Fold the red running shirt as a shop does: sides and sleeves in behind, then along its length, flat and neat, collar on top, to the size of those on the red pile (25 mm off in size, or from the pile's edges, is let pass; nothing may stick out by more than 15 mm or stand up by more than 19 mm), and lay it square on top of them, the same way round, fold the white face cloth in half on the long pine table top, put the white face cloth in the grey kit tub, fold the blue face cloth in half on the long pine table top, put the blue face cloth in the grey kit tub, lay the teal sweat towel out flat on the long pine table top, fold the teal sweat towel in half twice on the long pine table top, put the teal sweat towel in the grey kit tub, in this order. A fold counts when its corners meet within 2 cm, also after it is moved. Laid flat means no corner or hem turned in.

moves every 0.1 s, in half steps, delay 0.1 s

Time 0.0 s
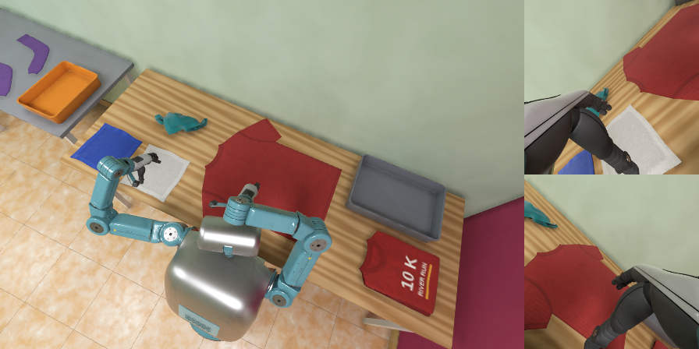C564 R506734335500600500543500590096t515488623i521606624m504606625e562712299 L399767379500600500456500410096t515512623i521394624m504394625e360775324

hold
B496499500
B486496500
B473491500
B460487500
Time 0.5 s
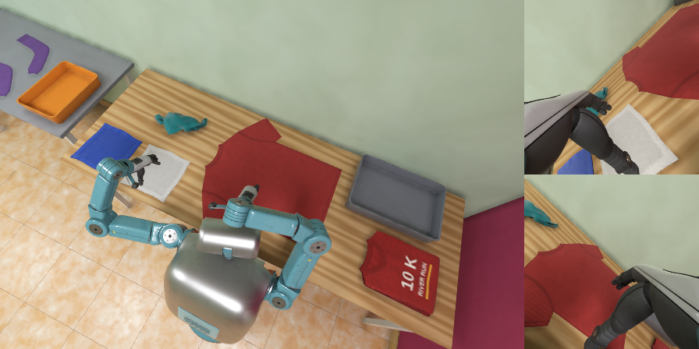C564 R506735333500600500543500590096t515488623i521606624m504606625e562712297 L399767377500600500456500410096t515512623i521394624m504394625e360775322

B451484500
B445482500
B443482501
B444482501
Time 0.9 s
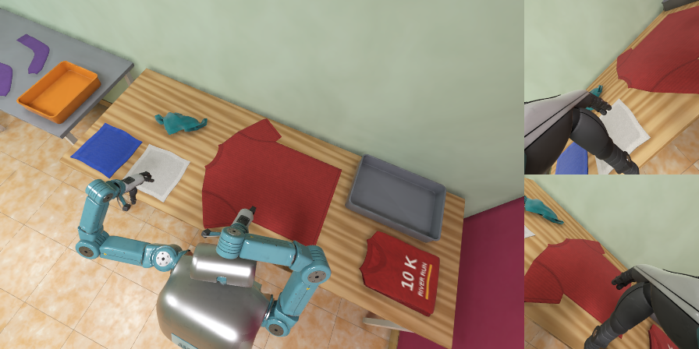C564 R502734308500600500543500590096t515488623i521606624m504606625e559712276 L395767352500600500456500410096t515512623i521394624m504394625e357775301

B449484500
B457486500
B468490500
B481494500
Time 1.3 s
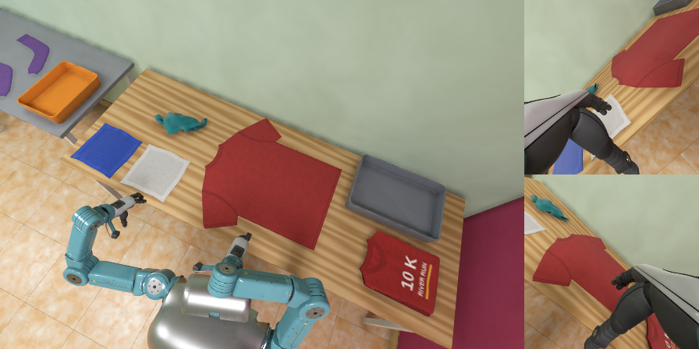C564 R499734288500600500543500590096t515488623i521606624m504606625e555712252 L392767331500600500457500410096t515512623i521394624m504394625e353775277

hold
hold
hold
hold
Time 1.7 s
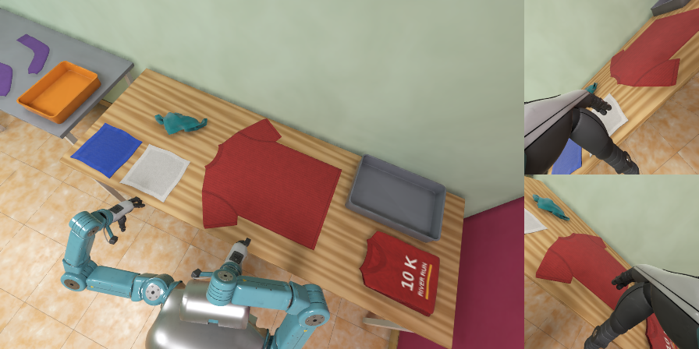C564 R499735284500600500543500590096t515488623i521606624m504606625e555712247 L392767327500600500457500410096t515512623i521394624m504394625e353775272

hold
hold
hold
R499494498 L499494498
R497480495e498482492 L498480497e503498524
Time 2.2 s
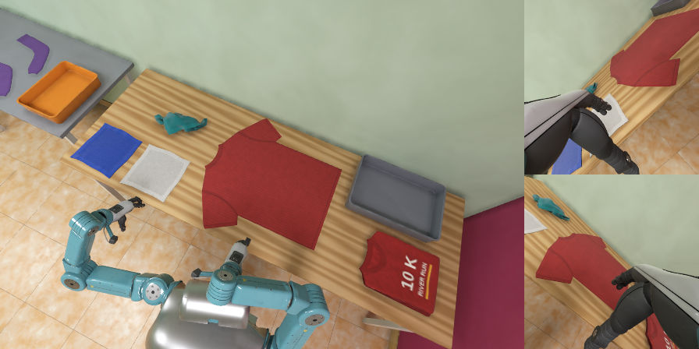C564 R498734283500600500543500590096t515488623i521606624m504606625e555712248 L391767327500600500457500410096t515512623i521394624m504394625e353775272

R497462495502500499500e494466487 L498464497502500499500e505488535
R497450495e494458487 L498448497e505472535
R501446497e494460490 L500446496e506462529
R501452502e495462491 L500452500e504460519
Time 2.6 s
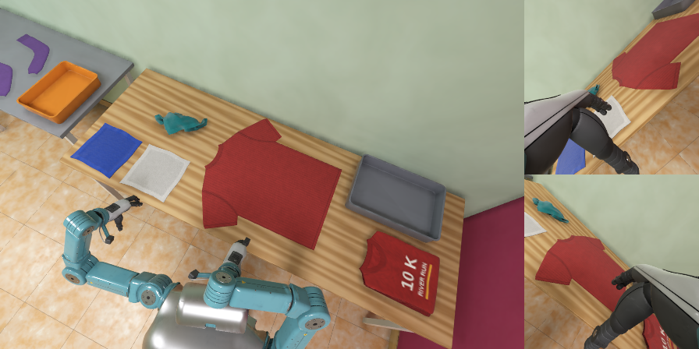C564 R498727282500600501543499590096t515488623i521606624m504606625e553706245 L391760326501600501456501410096t515512623i521394624m504394625e354773278

R501456502e495462491 L501456502e501460509
R500458500e496462493 L501458502e500458504
R501456502e498462492 L501456502e500458504
R502458503e497464495 L501458502e500458504
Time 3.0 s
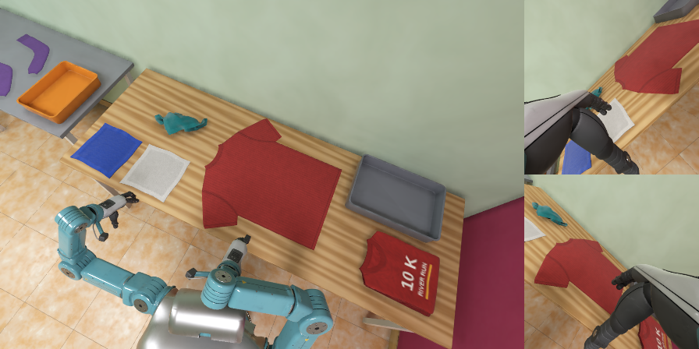C564 R498718282500600501543499590096t515488623i521606624m504606625e552698243 L391751326500600501457501410096t515512623i521394624m504394625e354764281

R502464503e500466496 L501462502e501460502
R502476503e502468496 L502474503498500501500e497468495
R503490505498500501500 L502490503
hold
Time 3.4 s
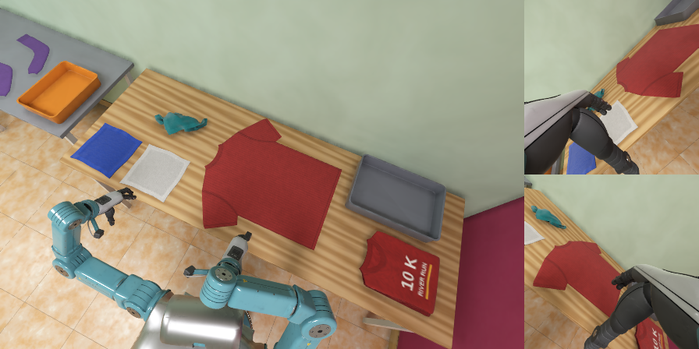C564 R498710283500600500543499590096t515488623i521606624m504606625e552690242 L391742327500600501457501410096t515512623i521394624m504394625e354755281

hold
hold
hold
hold
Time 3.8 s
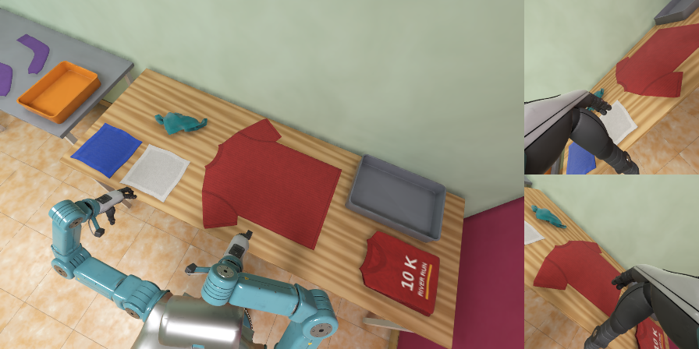C564 R499710284500600499543501590096t515488623i521606624m504606625e552690243 L392742327500600500456500410096t515512623i521394624m504394625e354755281

R499500503
R507502512501500502500
R521506527501498506500
R540514546502496511500
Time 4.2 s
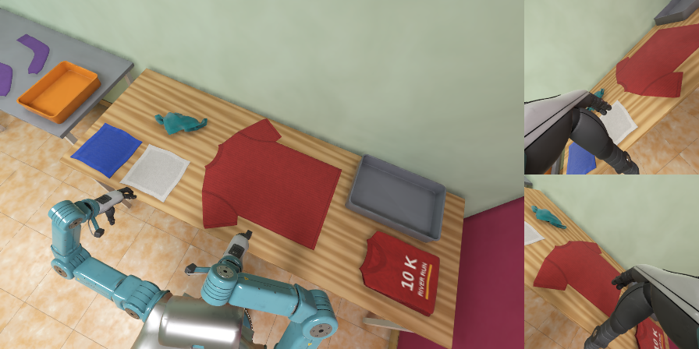C564 R499710284499600500543500590096t515488623i521606624m504606625e553690243 L391742327500600500456500410096t515512623i521394624m504394625e354755281

R556524565502496515500 L501500502
R574534579503498517500
R593550591504498519500
R610570597505498516500
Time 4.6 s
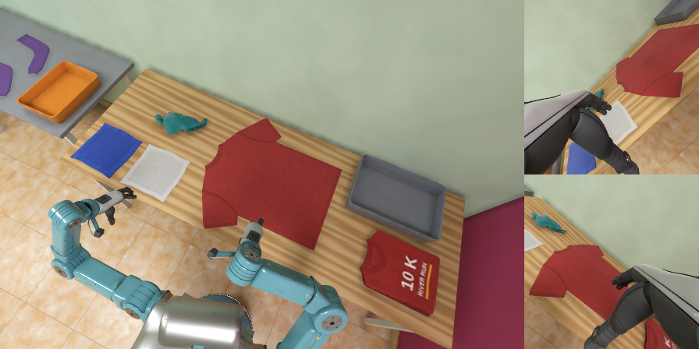C564 R510714297490599501541503591096t515488623i521606624m504606625e564699246 L391742327500600500456500410096t515512623i521394624m504394625e354755281

R626592596507500512500e589602504
R638612589507502508500e586610495
R646632575507504503500e580616482
R651650556503504498500e574616467
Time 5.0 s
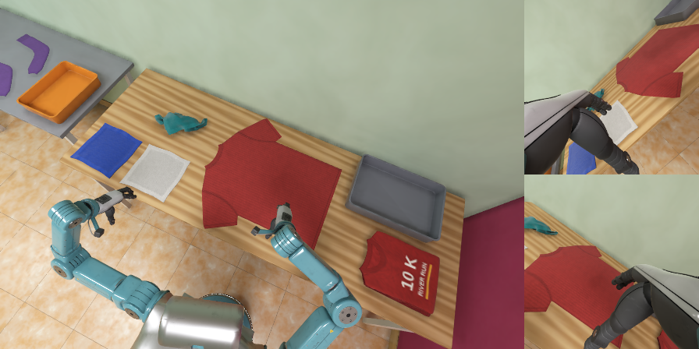C564 R531729315481598504540504591096t515488623i521606624m504606625e582719247 L391742327500600500456500410096t515512623i521394624m504394625e354755281

R647660535502504492500e563610457
R638660512499502487500e552602447
R624656493497502483500e544592441
R610646480494500483500e533578443
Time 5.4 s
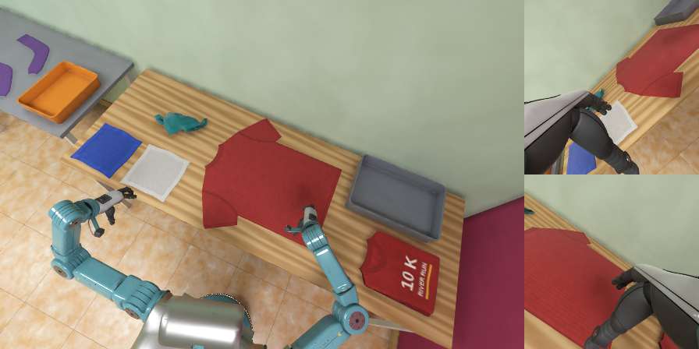C564 R562761326483598506543501590096t515488623i521606624m504606625e595742239 L392742327500600500456500410096t515512623i521394624m504394625e354755281

R592626470494498483500e525562445
R571602466493498485500e518546452
R551576469495498489500e512532462
R532548480498498492500
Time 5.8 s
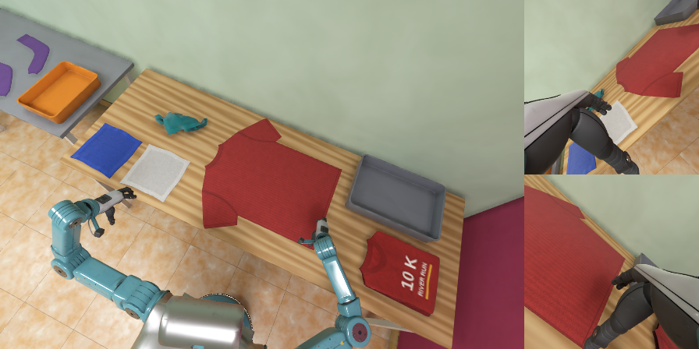C564 R585790321495600502542500591096t515488623i521606624m504606625e601756228 L391742327500600500456500410096t515512623i521394624m504394625e354755281

R515522491
hold
hold
hold
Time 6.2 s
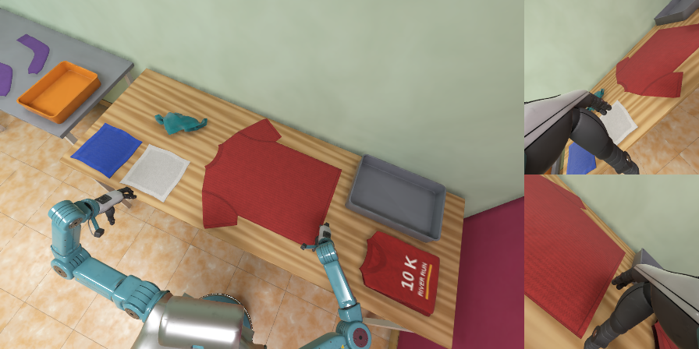C564 R591799317500600501541500591096t515488623i521606624m504606625e602759224 L391742327500600500456500410096t515512623i521394624m504394625e354755281

hold
hold
R499498503
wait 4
L501502502
L503504505499498498500
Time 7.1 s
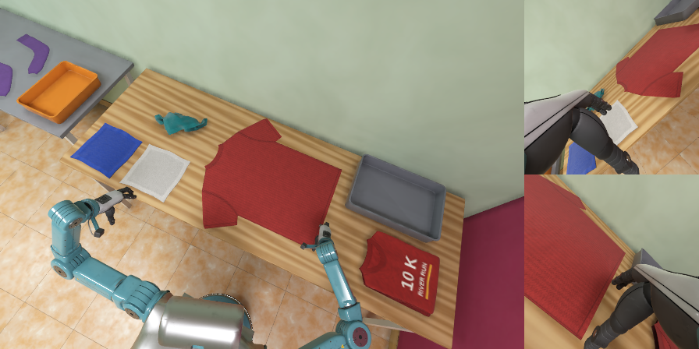C564 R591799317500600501541500591096t515488623i521606624m504606625e602759225 L391742327500600500456500410096t515512623i521394624m504394625e354755281

L504508507
L508512509497496499500e504506507
L510516513497494499500e505506509
L514518515496494498500e505508509
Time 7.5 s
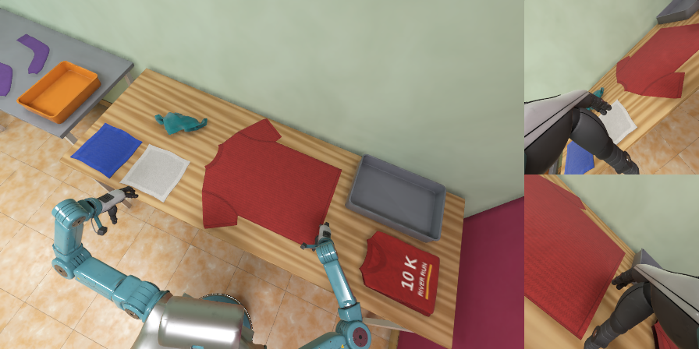C564 R591799317500600501541500591096t515488623i521606624m504606625e602759225 L393744329501600499459499409096t515512623i521394624m504394625e354756281

L516522518496494498500e505510509
L520524521496494498500e506510510
L521528523496494498500e505514509
L523530523495494496500e505516509
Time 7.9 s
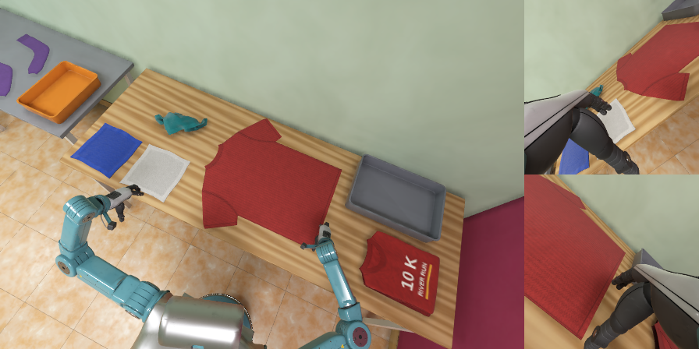C564 R591799317500600500541500591096t515488623i521606624m504606625e602759225 L396749333502600496463497407096t515512623i521394624m504394625e355757283

L529534525495492496500e511514514
L534534526496492498500e508514514
L538536524498494497500e511514514
L541540524496494498500e513516518
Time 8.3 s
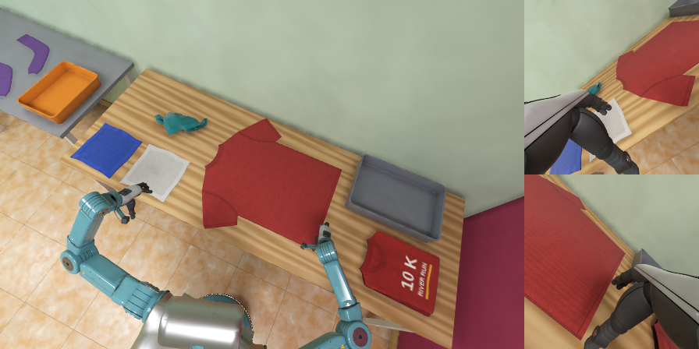C564 R591799317500600501541499591096t515488623i521606624m504606625e602758225 L402755337505600493467495406096t515512623i521394624m504394625e357760286

R500498500 L546538526496494498500e514514519
L550542524e515514521
L553542522499496498500e514514519
L556542520499496498500e519514524
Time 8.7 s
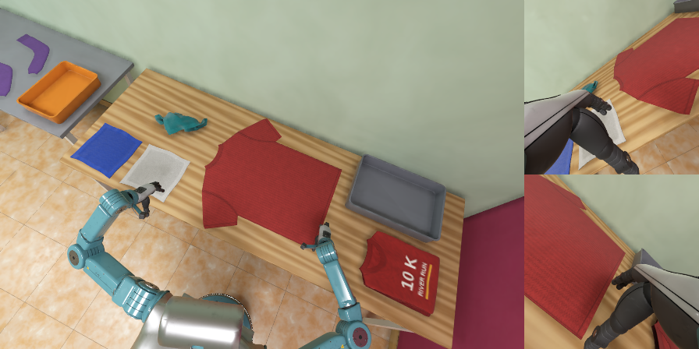C564 R591799317500600500541500591096t515488623i521606624m504606625e602759225 L413764343506599490471493405096t515512623i521394624m504394625e360762290

L557540517e519512524
L559540513e519510524
L563542511e523510526
L565540507502502499500e522508524
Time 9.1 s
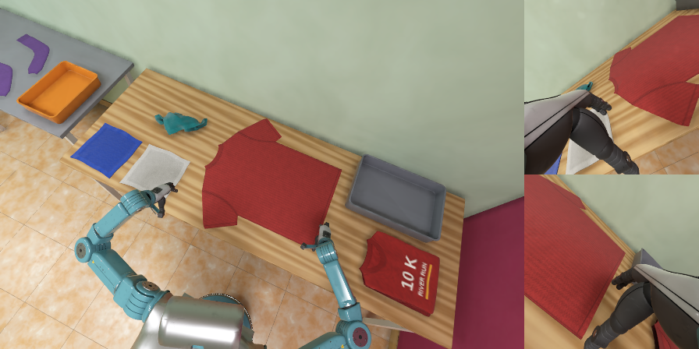C564 R591799317500600500541500591096t515488623i521606624m504606625e602759225 L425773346507599490472492404096t515512623i521394624m504394625e363764295

L565538503e522502524
L563536499503504501500e522500524
L560536499503504501500e518496522
L558534495503506501500e518494522
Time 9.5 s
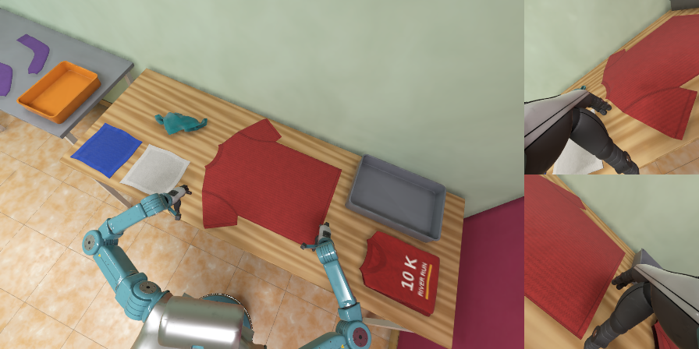C564 R591799317500600500541500591096t515488623i521606624m504606625e602759225 L438781347506599491470494405096t515512623i521394624m504394625e368765300

L554532493504506502500e518492522
L550530490505506501500e519492519
L545530489505506501500e514492515
L541528487504506502500e515488517
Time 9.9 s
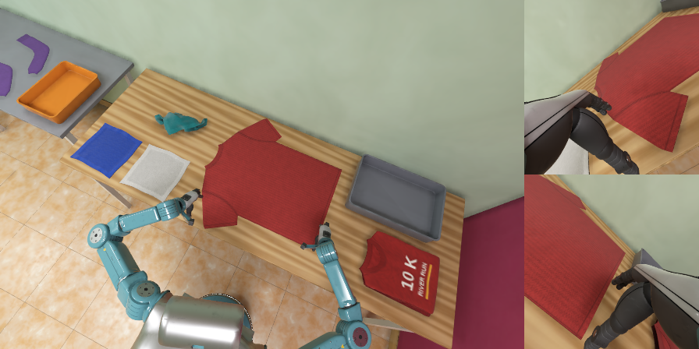C564 R591799317500600501541500591096t515488623i521606624m504606625e602759225 L449787345504600494467496406096t515512623i521394624m504394625e372764305

L537526487504504502500e515486517
L533524489504504502500e511488514
L528524488503506501500e512488512
L523522488503506501500e508486509
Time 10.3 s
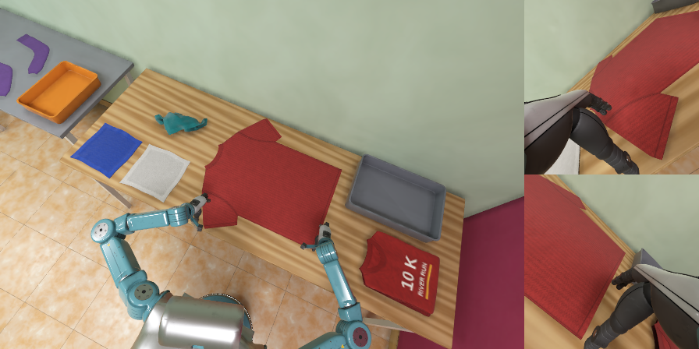C564 R591799317500600500541500591096t515488623i521606624m504606625e602759225 L456792343502600497464498407096t515512623i521394624m504394625e376761309

L519518489504504502500e508488509
L515516491e510490508
L514514492501502502500e507492508
L509512492501504502500e503488505
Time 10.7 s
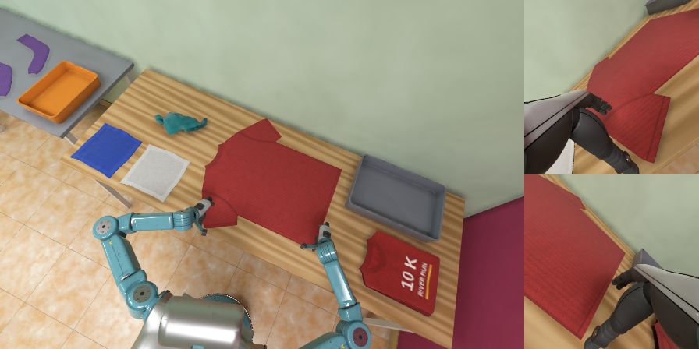C564 R591799317500600501541500591096t515488623i521606624m504606625e602759225 L460796341501600499461499408096t515512623i521394624m504394625e378759311

L508510493e502492503
L505508497503502501500e501496502
L503504498
hold
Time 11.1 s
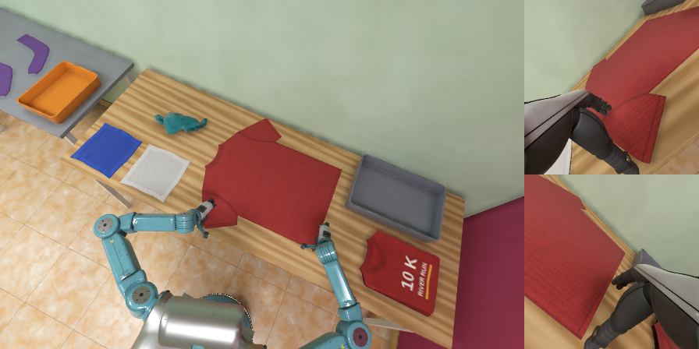C564 R591799317500600501541500591096t515488623i521606624m504606625e602759225 L462799340500600500459500409096t515512623i521394624m504394625e379757312

L500500500
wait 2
Rt500505501i500495501m500494500 Lt500495501i500505501m500506500
R500502500t500511501i500489501m500489500 L500502500t500489501i500511501m500511500
R500506500t500511501i500488501m500488500 L500506500t500489501i500512501m500512500
R502510499t500513500i500488500m500488500 L500510500t500487500i500512500m500512500
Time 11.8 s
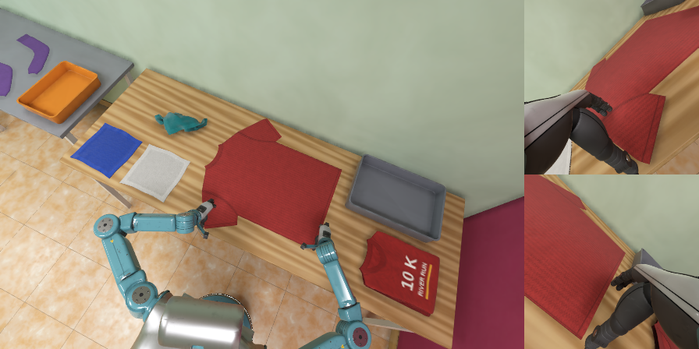C564 R591799317500600501541500591096t515491624i521602625m504603625e602759225 L462799340500600500459500409096t515509624i521398625m504397625e379757312

R502512499t500512500i500489500m500488500 L499512498t500488500i500511500m500512500
R501514497t500512500i500489500m500488500 L499514498t500488500i500511500m500512500
R499516498t500512500i500489500m500488500 L499516498t500488500i500511500m500512500
R500518500t500511500i500489500m500488500 L500518500t500489500i500511500m500512500
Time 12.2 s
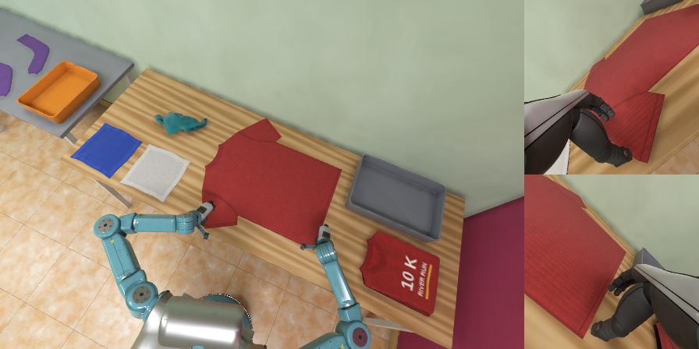C564 R591801317500600500541500591064t515507624i521586626m504587625e602760224 L462801340500600500459500409064t515493624i521414626m504413625e379758311

R500518500t500510500i500495500m500493500 L500518500t500490500i500505500m500505500
R501518497497500499500t500502500i500494500m500495500 L499518498t500498500i500506500m500505500
R501518497t500502500m500497500 L499518498t500498500m500503500
R500518500t500501500m500499500 L500518500t500498500m500502500
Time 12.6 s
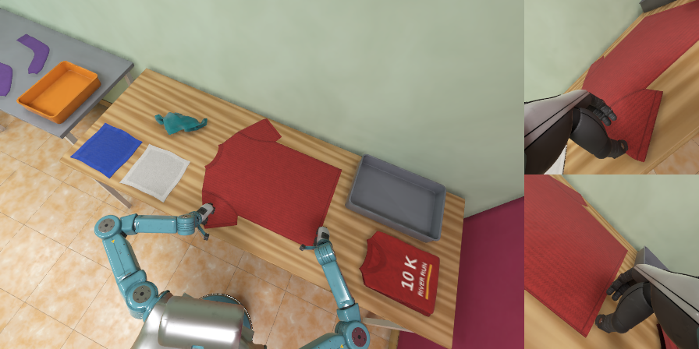C564 R591805317500600500541500591039t515520625i521575626m504574625e601761224 L462805339500600500459500409040t515480625i521425626m504425625e378760311

R500518500t501510498i500494498m500496499 L500518500t500489498i500507498m500504499
R500518500t500501500i500499500m500499500 L500518500t500499500i500501500m500501500
R501518497t499500500i500501500 L499518498t500501500i500499500
R501518497t499497501 L499518498i500497501
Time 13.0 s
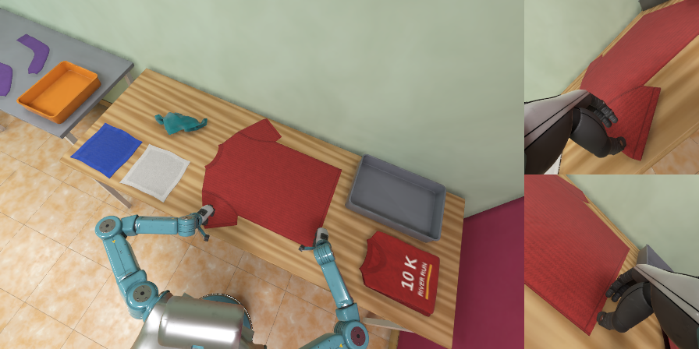C564 R591809317500600499541500591030t516525624i521569625m504570625e601763224 L462809339500600500459500409029t515474624i521432625m504429625e378761310

R502518499 L499518498498500501500
R500518500 L500518500i500499500
R500516500 L500516500
R500516500 L500514500
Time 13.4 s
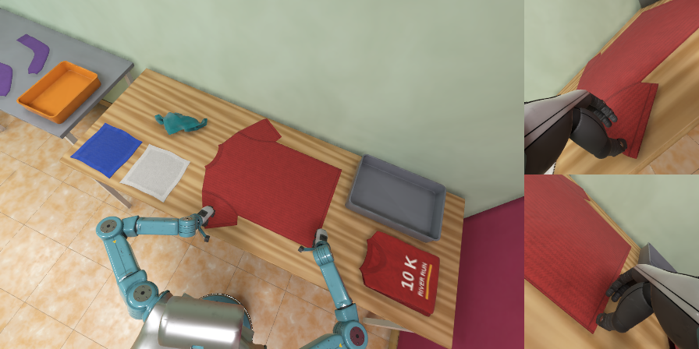C564 R591812316500600499541501591034t515522625i521571625m504571625e601764223 L462812339500600500459499409034t515478624i521429626m504429625e378763310

R502512499 L499512498
R499510498 L500510500
R500506500 L500506500
R500504500 L500504500
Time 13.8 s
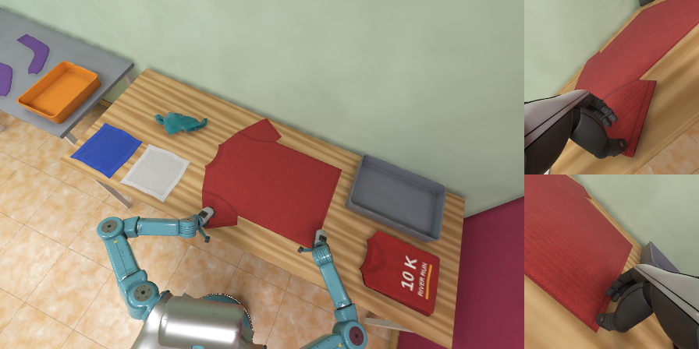C564 R591815316500600499541501591034t515522625i521571625m504571625e601766223 L462815339500600500459499409034t515478624i521429625m504429625e378764310

hold
L500502500
hold
hold
hold
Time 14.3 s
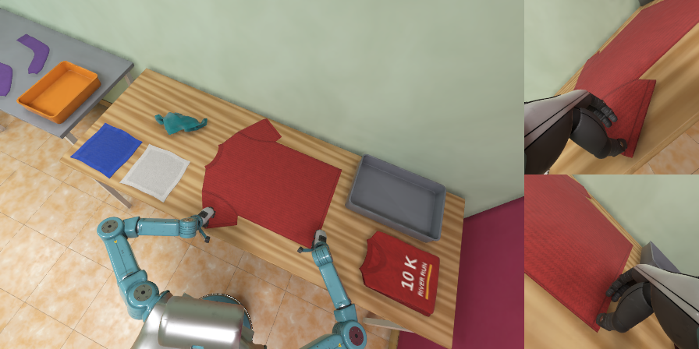C564 R591816316500600499541501591034t515522625i521571625m504571625e601766223 L462816339500600500459499409034t515478624i521429625m504429625e378764310

R500502500 L500502500
R500506500 L500506500
R500512500 L499512498
R500516500 L501516497
R502516499 L502516499
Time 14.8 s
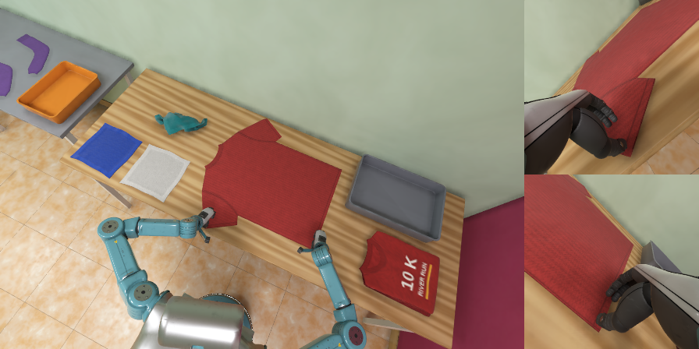C564 R591818316500600499541500591034t515522625i521571625m504571625e601766223 L462818339500600499459499409034t515478624i521429625m504429625e378764310

R502516499 L500514500
R500512500 L500512500
R500508500 L500508500
R500506500 L502504499
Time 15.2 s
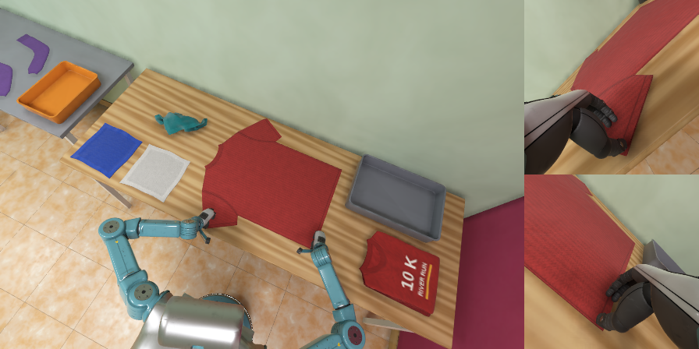C564 R591820316500600499541500591034t515522625i521571625m504571625e600768223 L462821339500600500459500409034t515478624i521429625m504429625e379766310

hold
hold
Rm500501500
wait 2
Rt500502500m500500501 Lt500499500i500501500m500501500
Rt500506499i500496500m500496500 L500504500t500495500i500505500m500505500
hold
Rt500505500i500496500m500495500 Li500505500m500505500
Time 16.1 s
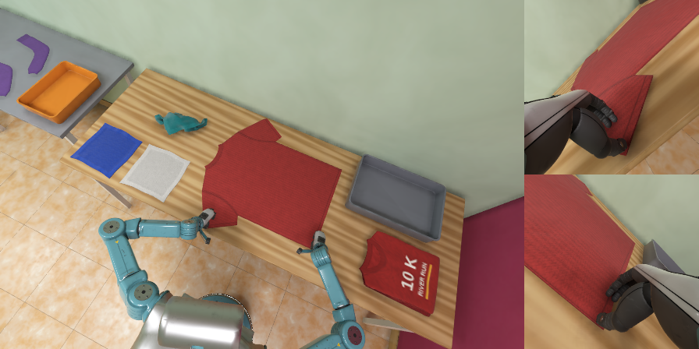C564 R591821316500600500541500591031t515524625i521570625m504570625e600768223 L462821339500600500459500409032t515477624i521430625m504430625e379766310

Rt500503500i500496500m500496500 Lt500496500i500505500m500505500
Rt500503500i500496500m500496500 Lt500496500i500505500m500505500
Rt500504500i500495500m500496500 Lt500496500i500505500m500505500
Ri500495500m500496500 Lt500496500i500505500m500505500
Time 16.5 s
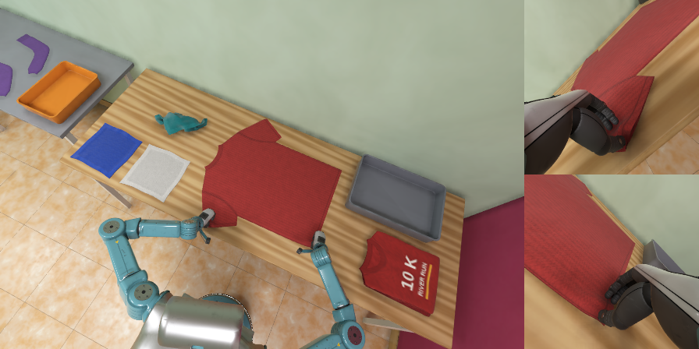C564 R591821316500600500541500591022t515528624i521566625m504566625e600768223 L462821339500600500459500409022t515472624i521435625m504435625e379766310

Rt500503500i500495500m500496500 Lt500496500i500506500m500505500
Rt500504500i500495500m500496500 Lt500496500i500506500m500505500
Rt500504500i500495500m500496500 Lt500496500i500506500m500505500
Rt500504500i500494500m500496500 Lt500496500i500507500m500505500
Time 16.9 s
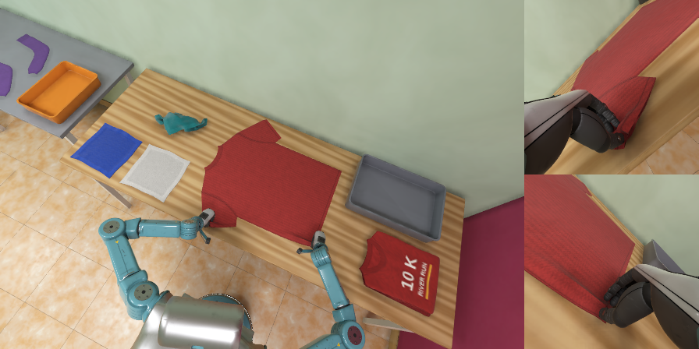C564 R591821316500600500541500591014t515532624i521561626m504561625e600768223 L462821339500600500459500409012t515468624i521441626m504441626e379766310

Rt500504500i500494500m500496500 Lt500495500i500507500m500506500
Rt500504500i500494499m500496500 Lt500495500i500508499m500506500
Rt500505500i500493499m500495500 Lt500495500i500507498m500506499
Rt500505500i500493499m500495500 Lt500494499m500506499
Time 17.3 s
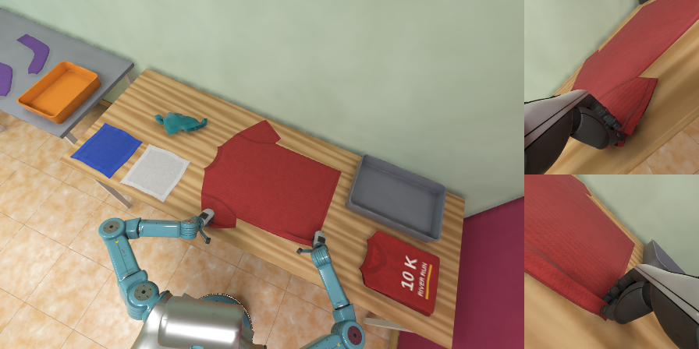C564 R591821316500600500541500591003t515536625i521554626m504556625e600768223 L462820339500600500459500409001t516464625i521448626m504448626e379766310

Rt500506500m500495500 Lt500490497i499508497m500503498
Rt500502499i500494498m500494499 Lt502479492i498516493m500507496
Ri500497499m500494499 Lt503469486i497522489m501510494
Rt501514496i499492497m500496498 L499504498t504469486
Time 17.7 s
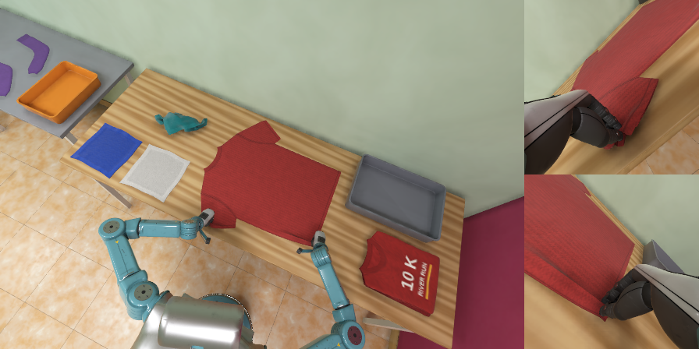C564 R591820316500600500541500591001t515536626i522551626m504553626e600768223 L462821339500600500459500409000t515463625i521449626m504451625e379766310

Rt502526491i498487494m500494496
Rt503536485i497481490m501491494 Li498523489
Ri496481490
Rt504536484
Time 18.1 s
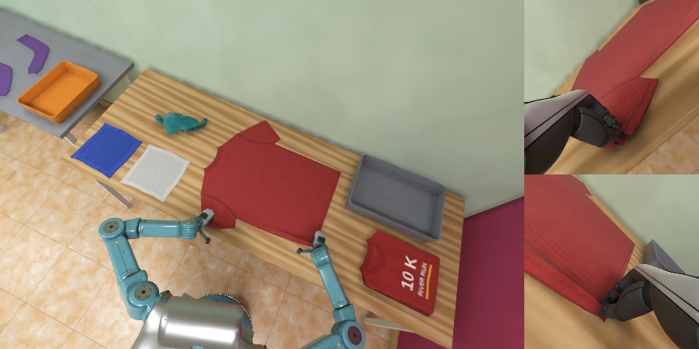C564 R591820316500600500541500591000t515536626i522548625m504550625e600768223 L462821339500600500459500409000t516462625i521449626m505451625e379766310

Ri496479490
hold
hold
hold
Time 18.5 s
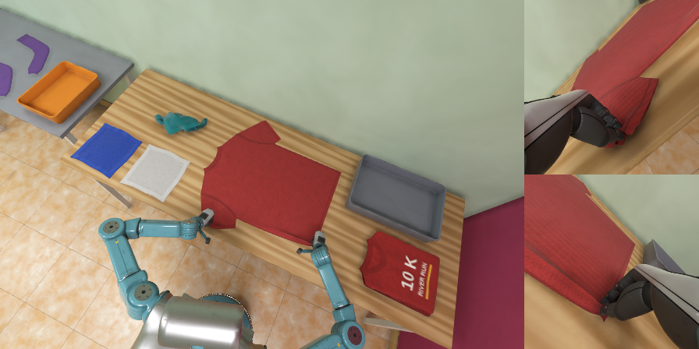C564 R591821316500600499541500591000t515537626i522550625m505550625e600768223 L462821339500600500459500409000t516462625i522449626m505453624e379766310

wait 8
R502502499 L501502497
R501498497 L500496496
R499492494 L499488494
R497486490 L497480495
R495482491 L496476493
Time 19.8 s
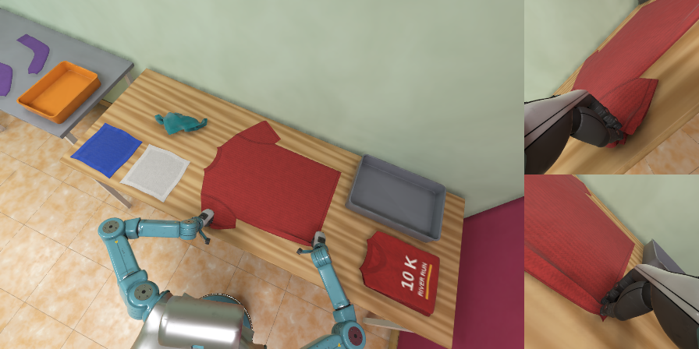C564 R591820315500600499541501591000t515537626i522549625m505550625e600768222 L462819338500600500459499409000t516461625i522449626m505455623e378765309

R497482490 L496476493
R497482490 L498476492e497484502
R497482490 L499474494
R495484491 L498474492
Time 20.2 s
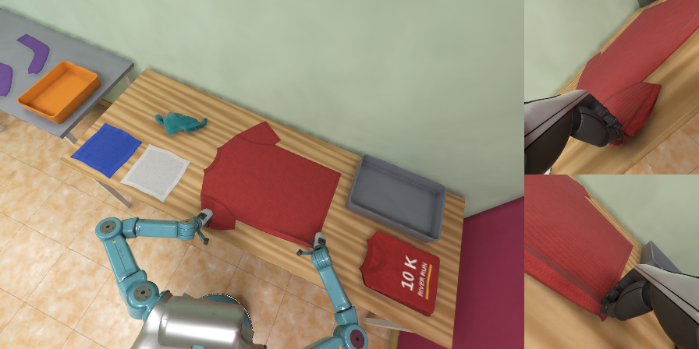C564 R590816313500600499541500591000t515537626i522549625m505550625e601766221 L461814337500600500459500409000t516461625i522449626m505456623e377763309

R495484491 L496476493
R496488493 L497482495
R500492496 L499490498
L500496500
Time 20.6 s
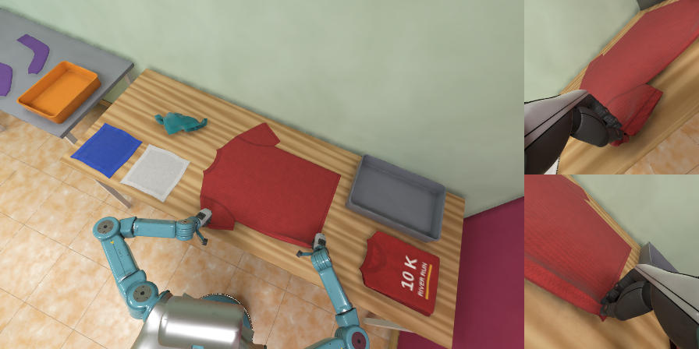C564 R589813311500600500541500591000t515537626i522549625m505550625e602765219 L460809335500600500459500409000t516461625i522449626m505456623e377761309

R500500500
hold
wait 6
B497500500
B486500500
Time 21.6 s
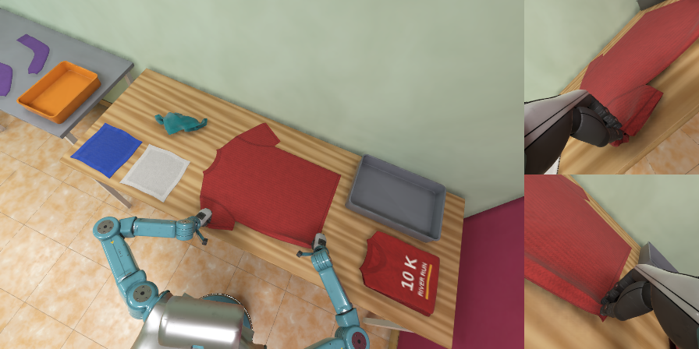C564 R589813311500600499541500591000t515537626i522549625m505550625e602765219 L460809335500600500459499409000t516461625i522449626m505456623e377761309

R501500497 B471500500
L497496495 B458500500
B448500500
B443500501
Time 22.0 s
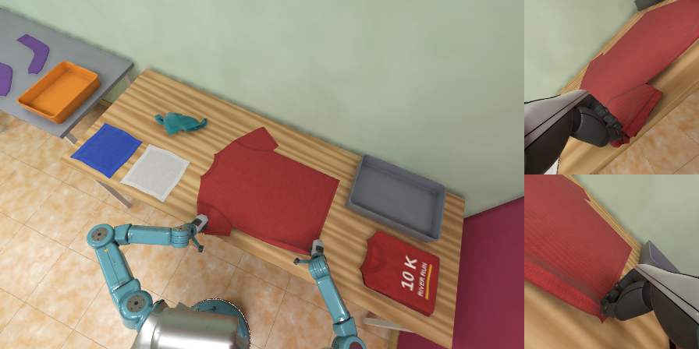C564 R585813301500600499541501591000t515537626i522549625m505550625e597765209 L456809325500600499459499409000t516461625i522449626m505456623e372761300

B442501501
B447501500
B456500500
B469500500
